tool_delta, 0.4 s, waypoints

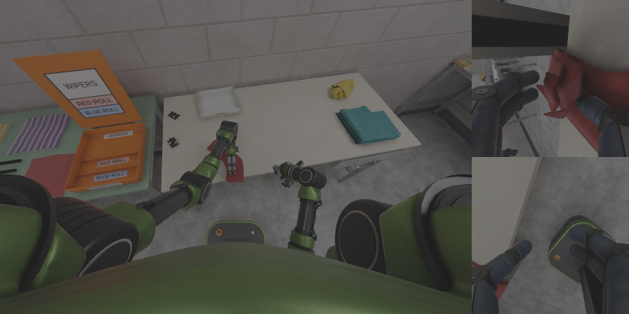R 230 763 285, -2 99 14, 65 12 -75, 43, tips 0 -30 145, 12 29 147, -12 29 147. L -21 801 338, 7 53 -85, -4 85 53, 26, tips 0 22 145, 12 -21 146, -12 -21 146. Base. Head 0 62. Camera 1645, 0 88 47, 100 0 0

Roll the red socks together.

R500500500500500500499t500500500i500499500m500499499 L499496474477500499500t500500500i500499500m500499500 B500500500
